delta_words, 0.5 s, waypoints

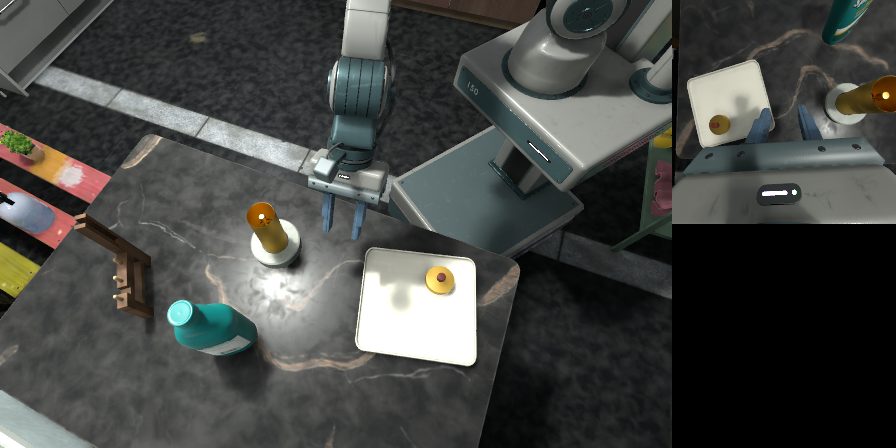R -26 553 256, -14 86 -48, -94 3 33, 39. Camera 700, -6 90 43, 100 7 0

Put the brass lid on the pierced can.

R right 177 down 77 near 32 tipnear 15 ccw 19 tipleft 5
